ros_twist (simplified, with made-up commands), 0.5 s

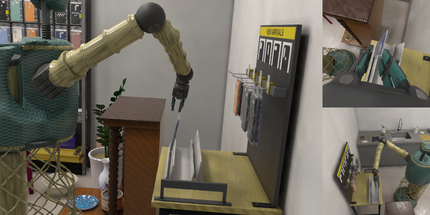R 721 -27 292, 5 51 -86, 93 -34 -15, 26. Base. Camera 96 -1779 717, 28 93 -23, 96 -28 5

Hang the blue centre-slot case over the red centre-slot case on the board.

twist: {linear: {x: 0.051, y: 0.030, z: -0.086}, angular: {x: 0.02, y: 0.04, z: 0.01}}
gripper: {position: 0.026}
cmd_vel: {linear: {x: 0.000, y: 0.000}, angular: {z: 0.000}}
